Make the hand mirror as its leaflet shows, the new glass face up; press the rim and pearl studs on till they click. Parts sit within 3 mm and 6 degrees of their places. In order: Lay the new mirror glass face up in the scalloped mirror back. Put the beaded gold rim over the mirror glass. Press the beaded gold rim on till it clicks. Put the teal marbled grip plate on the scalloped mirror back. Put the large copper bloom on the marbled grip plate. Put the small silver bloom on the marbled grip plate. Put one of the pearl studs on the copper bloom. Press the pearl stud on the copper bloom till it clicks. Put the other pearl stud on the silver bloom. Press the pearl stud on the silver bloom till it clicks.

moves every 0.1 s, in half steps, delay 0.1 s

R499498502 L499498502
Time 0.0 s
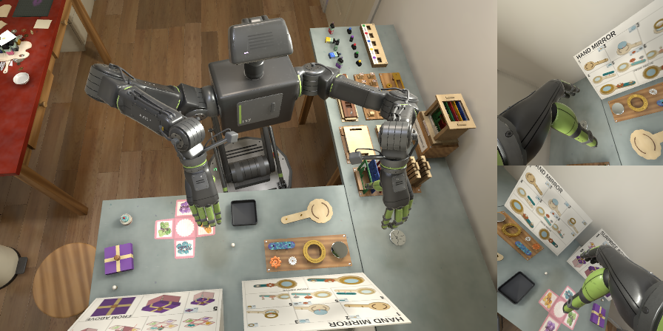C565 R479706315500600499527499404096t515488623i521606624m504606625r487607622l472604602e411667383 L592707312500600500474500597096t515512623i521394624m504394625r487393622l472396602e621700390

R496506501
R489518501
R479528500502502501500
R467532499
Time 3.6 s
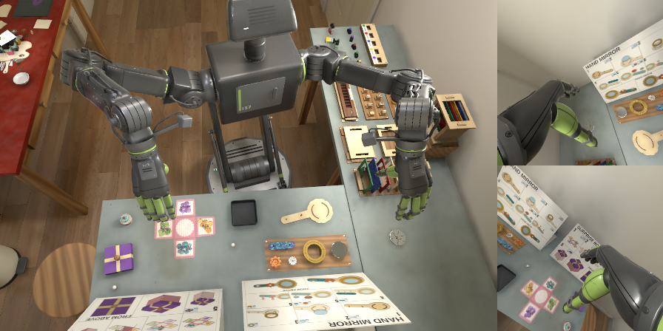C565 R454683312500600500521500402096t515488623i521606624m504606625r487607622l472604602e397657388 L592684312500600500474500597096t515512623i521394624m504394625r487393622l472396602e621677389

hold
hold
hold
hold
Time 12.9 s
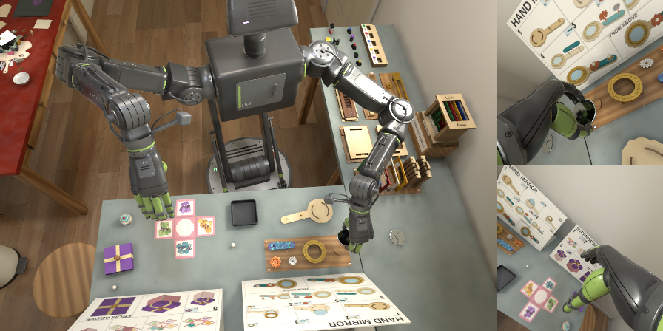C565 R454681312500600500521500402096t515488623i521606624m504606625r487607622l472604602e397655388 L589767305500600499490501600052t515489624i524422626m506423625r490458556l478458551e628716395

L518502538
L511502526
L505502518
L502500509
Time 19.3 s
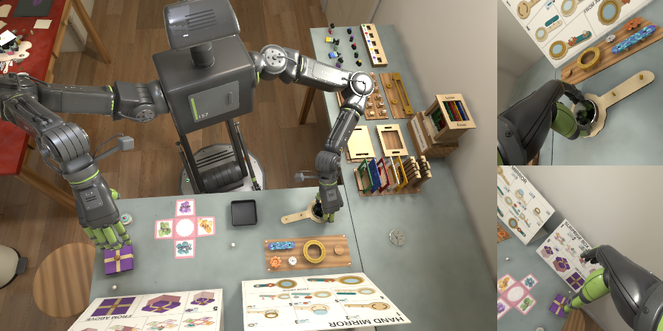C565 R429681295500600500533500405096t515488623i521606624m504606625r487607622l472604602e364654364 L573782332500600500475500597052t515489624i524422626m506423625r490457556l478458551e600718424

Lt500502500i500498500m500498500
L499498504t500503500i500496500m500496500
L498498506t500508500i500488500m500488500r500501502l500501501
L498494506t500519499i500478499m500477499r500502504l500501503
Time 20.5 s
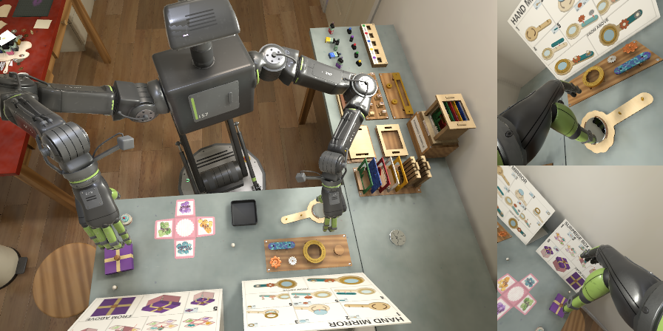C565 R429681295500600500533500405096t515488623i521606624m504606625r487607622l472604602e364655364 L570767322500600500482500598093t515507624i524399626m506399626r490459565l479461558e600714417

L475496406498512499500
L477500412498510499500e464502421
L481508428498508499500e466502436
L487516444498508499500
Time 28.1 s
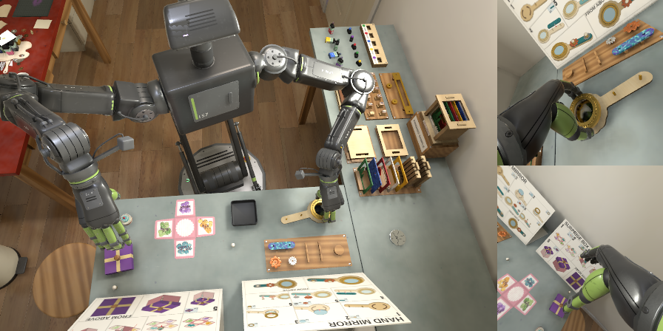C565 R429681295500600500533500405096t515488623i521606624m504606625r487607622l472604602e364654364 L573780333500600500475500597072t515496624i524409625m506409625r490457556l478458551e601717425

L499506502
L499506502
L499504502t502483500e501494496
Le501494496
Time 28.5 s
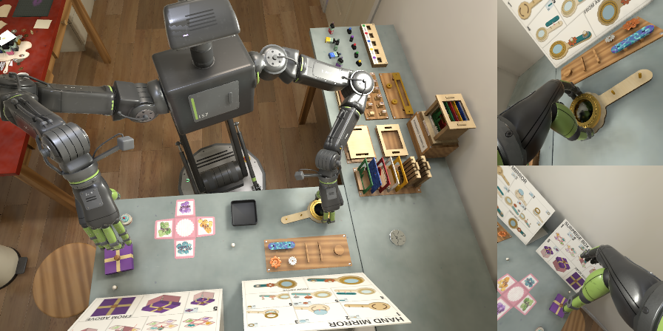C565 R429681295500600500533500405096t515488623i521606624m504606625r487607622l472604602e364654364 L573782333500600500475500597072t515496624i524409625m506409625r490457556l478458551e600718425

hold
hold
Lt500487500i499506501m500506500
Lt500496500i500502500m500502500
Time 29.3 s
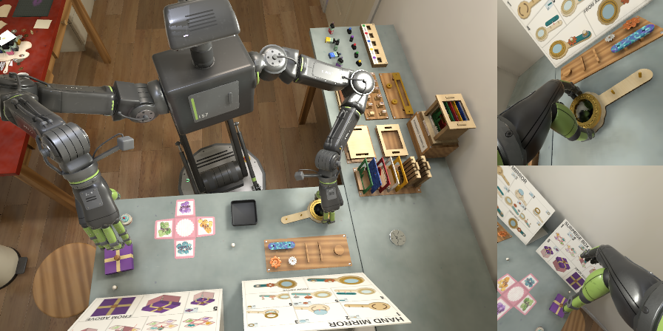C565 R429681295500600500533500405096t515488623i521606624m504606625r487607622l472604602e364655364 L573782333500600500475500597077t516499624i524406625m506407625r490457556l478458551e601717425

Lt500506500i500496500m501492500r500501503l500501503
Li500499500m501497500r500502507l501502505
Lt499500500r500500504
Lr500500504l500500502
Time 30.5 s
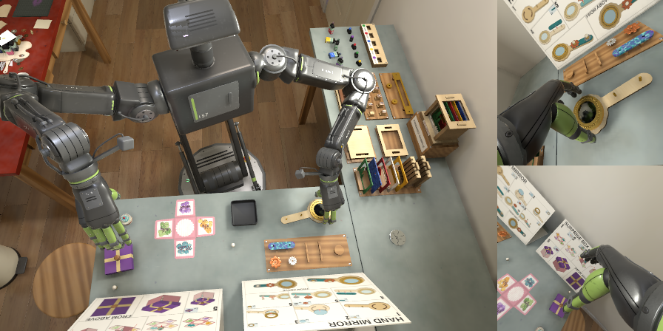C565 R429681295500600500533500405096t515488623i521606624m504606625r487607622l472604602e364655364 L573778333500600500475500597090t515506624i524401625m507401625r490460566l479461559e601716425

Lt500488500i500512500m500512500
hold
Lt500490500i500511500m500512500
Lt500490500m500505500
Lt500496500i500505500m500505500
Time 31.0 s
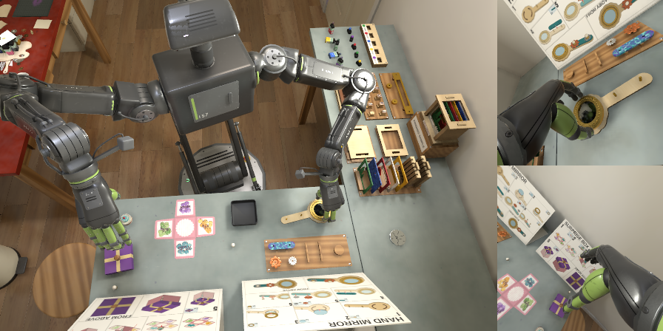C565 R429681295500600500533500405096t515488623i521606624m504606625r487607622l472604602e364655364 L573778333500600500475500597066t515494625i524413626m506413625r490460566l479461559e601716425

Lt500497500i500504500m500505500
Lt500502500i500499500m500501500
Lt500496500i500501500m500502500
Lt500497500i500502500
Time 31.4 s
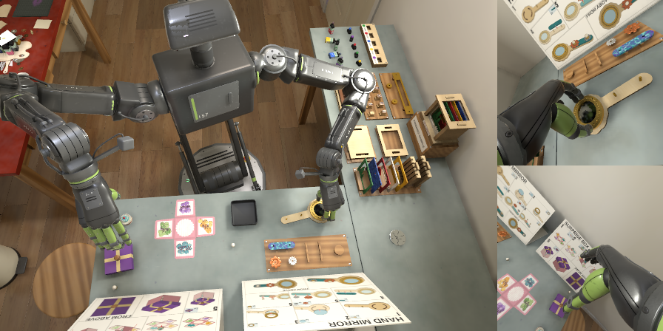C565 R429681295500600500533500405096t515488623i521606624m504606625r487607622l472604602e364655364 L573778333500600500475500597057t515490625i524417626m506418626r490460566l479461559e601716425

Lm500503500
Lm500501500
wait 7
L500500500
hold
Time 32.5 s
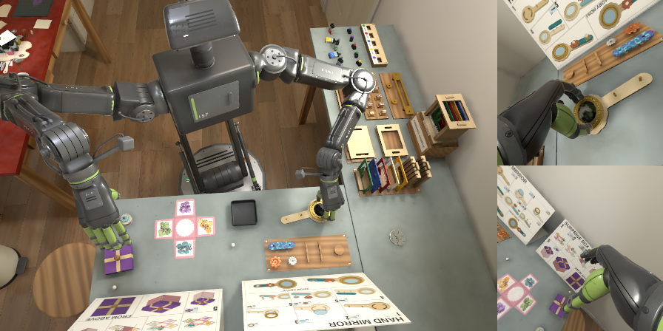C565 R429681295500600500533500405096t515488623i521606624m504606625r487607622l472604602e364655364 L573778333500600500475500597052t515487625i524419626m506420626r490460566l479461559e601716425

hold
hold
L499502502
L499508502
L499512502
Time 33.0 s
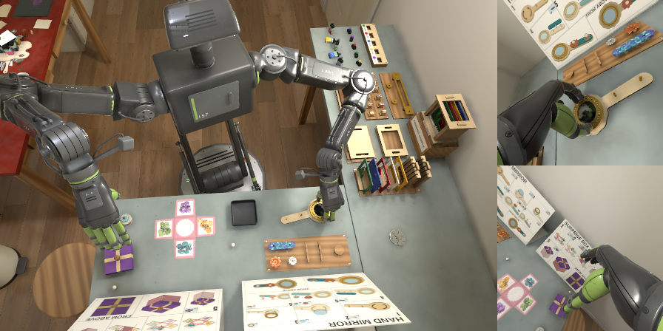C565 R429681295500600500533500405096t515488623i521606624m504606625r487607622l472604602e364655364 L573779333500600500475500597052t515487625i524419626m506420626r490460566l479461559e601716425

L499514502
L499520504
L499528504
L499530504m500498500
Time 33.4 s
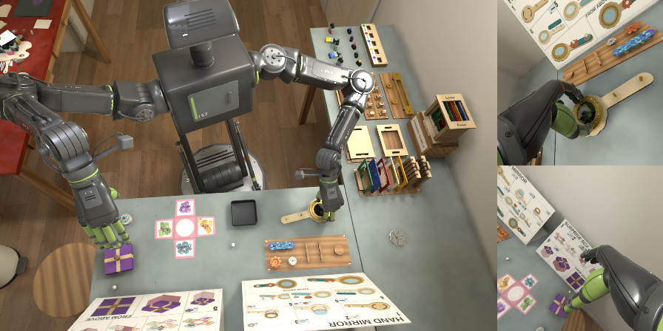C565 R429681296500600500533500405096t515488623i521606624m504606625r487607622l472604602e364655364 L573779332500600499475501597053t514488625i524420625m506421625r490460566l479461559e601717424

Lt501498500i500499500
L500530506t502497500
hold
Lt503496500
Lm500498501
hold
L500520506t502494500i500505500m500504500
L500504506
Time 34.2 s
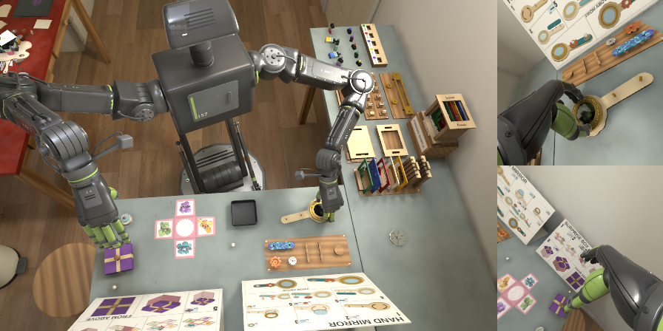C565 R428681296500600500533500405096t515488623i521606624m504606625r487607622l472604602e364655364 L573780332500600499475501597053t514488624i523420625m506420625r490460566l479461560e601717424

L501490504
L500480500t501495500i500505500m500505500
L495464495500502500500t500496500i500504500m500504500
L486448492500504500500
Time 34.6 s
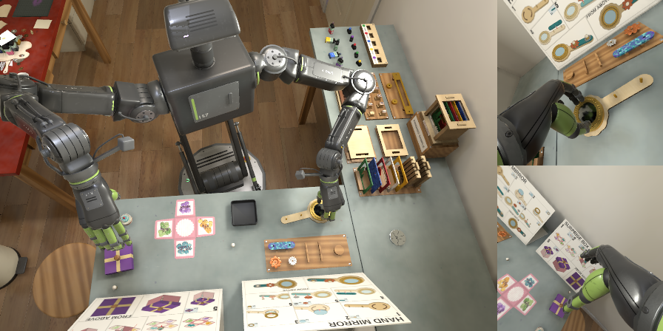C565 R429681295500600500533500405096t515488623i521606624m504606625r487607622l472604602e364655364 L573777332500600500475500597042t515482624i523425625m506425625r490460566l479461560e601716424

L469446479500506500500t500496500i500503500
L449460461500508500500t500499500i500501500e490494445
L432476446500508500500t500497500i500502500m500502500e482500424
L424486437500510500500t500501500i500499500m500500501
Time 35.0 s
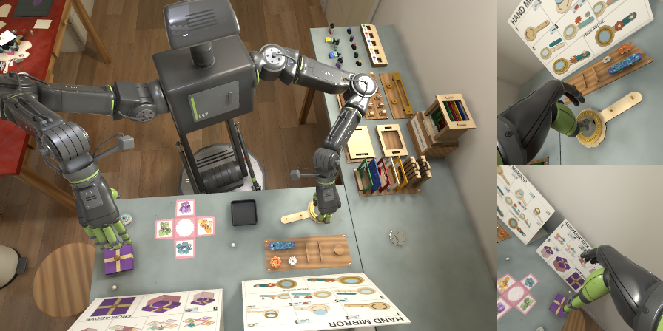C565 R429681295500600500533500405096t515488623i521606624m504606625r487607622l472604602e364654364 L564768326500600500480500598036t515478624i523428625m506427625r490460566l479461560e600714418

L420494436500510500500
L422496438500510500500m500499500
L425498441498508499500
L428500444498508499500e456504427
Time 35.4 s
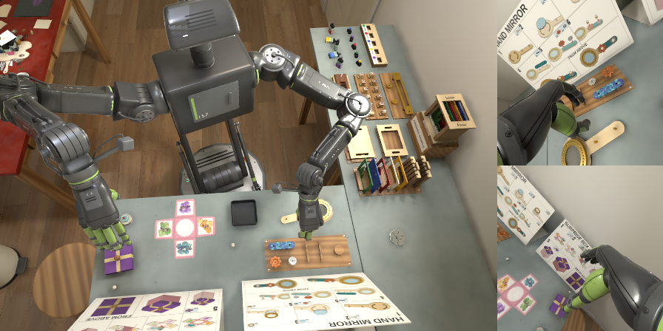C565 R429681295500600500533500405096t515488623i521606624m504606625r487607622l472604602e364654364 L548767311499600501487499599037t515479624i523427625m506427625r490460566l479461560e593717399

L439506452498508499500
L451516459498508499500
L467528476
L484534489500504500500
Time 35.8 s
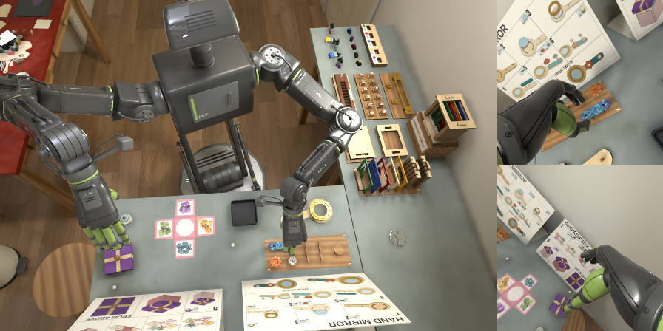C565 R429681295500600500533500405096t515488623i521606624m504606625r487607622l472604602e363655364 L535770301500600500493500600037t515479624i523427625m506427625r490460566l479461560e584718386

L496530499
L501518502
L501510502
hold
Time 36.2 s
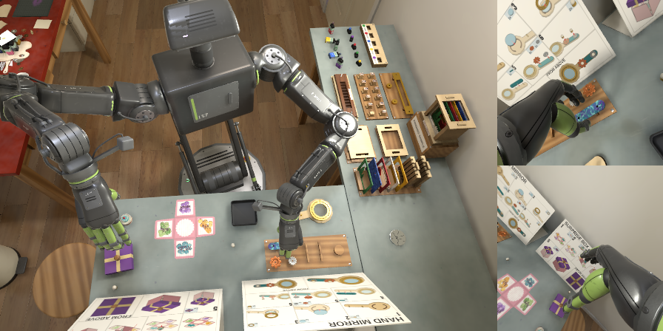C565 R429681295500600500533500405096t515488623i521606624m504606625r487607622l472604602e363655364 L534775300500600501494499600037t515479624i523427625m506427625r490460566l479461560e582722384

hold
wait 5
L503498503
hold
hold
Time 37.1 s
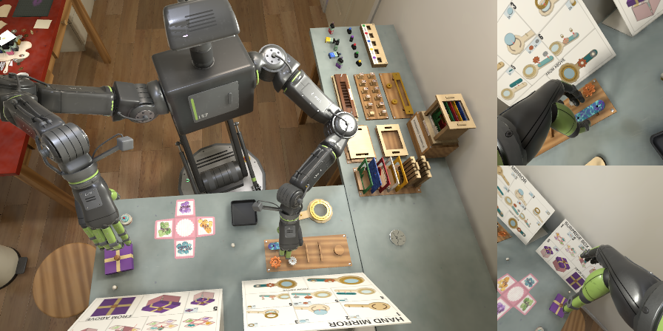C565 R429681295500600500533500405096t515488623i521606624m504606625r487607622l472604602e363655364 L534776300500600501494499600037t515479624i523427625m506427625r490460566l479461560e582722384

hold
L501500502
L501504502
L503508503
L503508503
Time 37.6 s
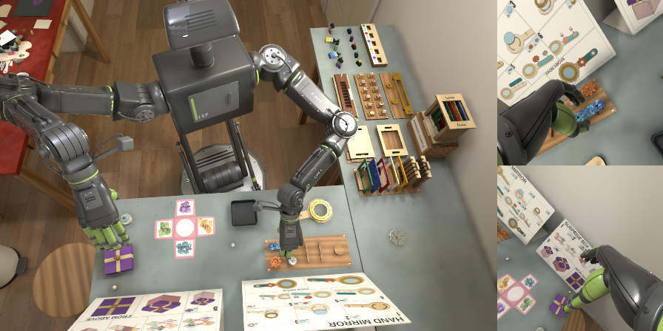C565 R429681295500600500533500405096t515488623i521606624m504606625r487607622l472604602e363655364 L534777300500600501494499600037t515479624i523427625m506427625r490460566l479461560e582722385

L503508503498498499500
L501508502
L501508502
L501508502
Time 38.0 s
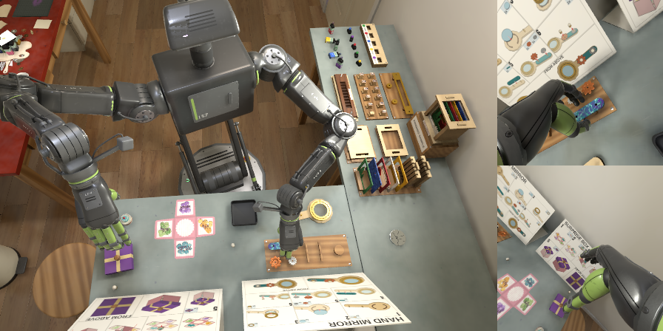C565 R429681295500600500533500405096t515488623i521606624m504606625r487607622l472604602e363655364 L535779300500600500493500600037t515479624i523427625m506427625r490460566l479461560e582724385

L501508502
L501508502
L502506501
L502506501
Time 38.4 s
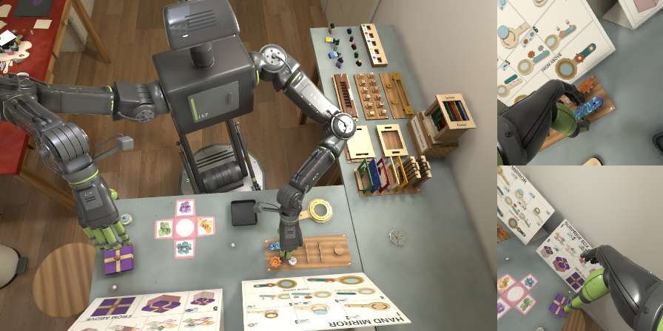C565 R429681295500600500533500405096t515488623i521606624m504606625r487607622l472604602e363655364 L535781300500600500493500600037t515479624i523427625m506427625r490460566l479461560e581725385

L499506502
L499506504
L501504502
L501504502
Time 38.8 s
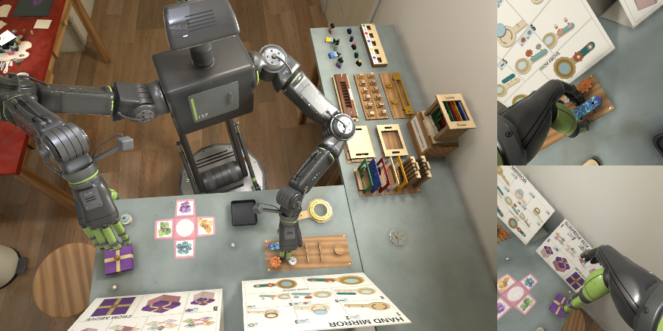C565 R429681295500600500533500405096t515488623i521606624m504606625r487607622l472604602e363655364 L535782300500600500493500600037t515479624i523427625m506427625r490460566l479461560e581726385

L501506502
L501498502
hold
hold
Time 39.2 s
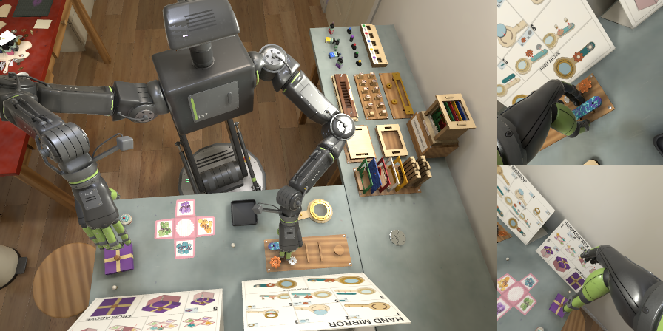C565 R429681295500600500533500405096t515488623i521606624m504606625r487607622l472604602e364655364 L535782300500600500493500600037t515479624i523427625m506427625r490460566l479461560e581726385

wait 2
Li501499500
Lt500496500i500504500m500505500
L499496502
L498494501i500505500m500505500
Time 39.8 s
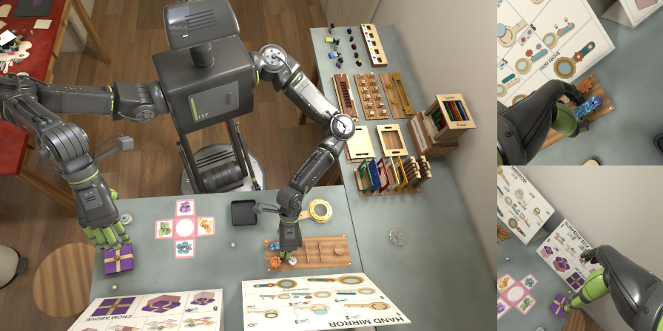C565 R429681295500600500533500405096t515488623i521606624m504606625r487607622l472604602e363655364 L535782300500600500493500600036t515479624i524428625m506428625r490460566l479461560e581726385

Lt500497500i500505500m500505500
Lt500497500i500504500m500505500
L501496504i500505500m501500500
Lt500497500i500505500m500499499
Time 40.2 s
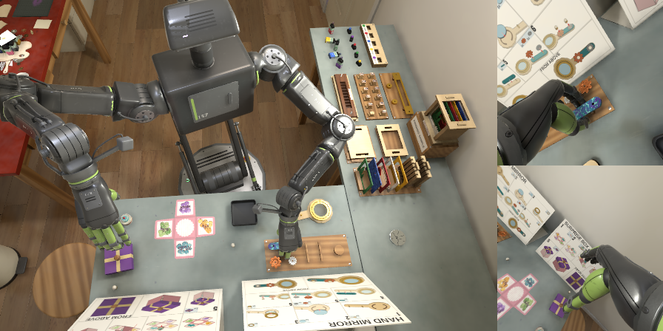C565 R429681295500600500533500405096t515488623i521606624m504606625r487607622l472604602e363655364 L534782300500600500493500600025t515474624i524434625m506434626r490460566l479461560e581726385

Lt500497500i500505500
Lt500501500i500501500m500501500
Lt500496499i499501499m500504499l500499499
Lt501492498i499503499m500506499r500500497l500500498
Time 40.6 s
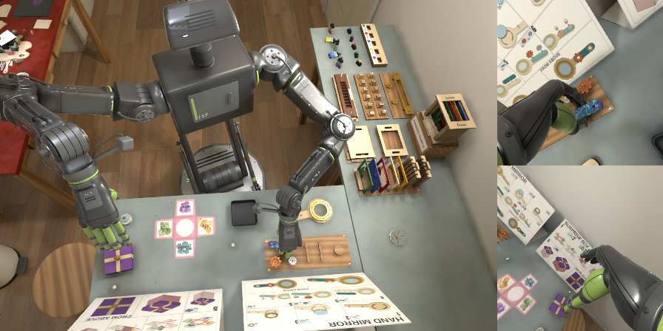C565 R429681295500600500533500405096t515488623i521606624m504606625r487607622l472604602e363655364 L534782300500600500493500600023t515473624i524438626m506433625r490460566l479461560e581726385

Lt501491498i499504499l501500497
Lt501494499m500502500r500500497l501500497
L501496502t501493498i500505498m499503499r500500497
L501484502i500506498r500500497l500500498
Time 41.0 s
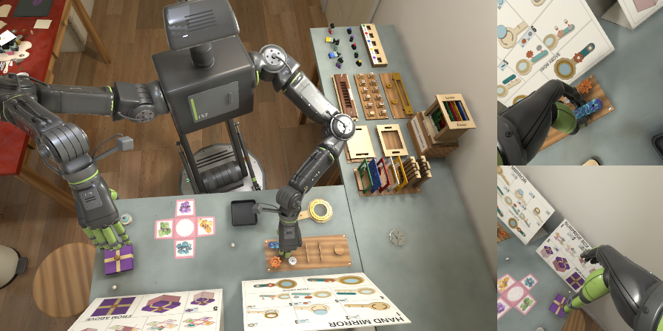C565 R429681295500600500533500405096t515488623i521606624m504606625r487607622l472604602e363655364 L534782300500600500493500600020t515471624i523437626m507435625r490460563l479461557e581726385

L503466503500498500500m500504499r500500497l500500498
L506446508500492500500t501493499i499505499m500503499r500500497l500499498
L509434519500486500500l500499498
L519442543500484500500r500499498l500499498
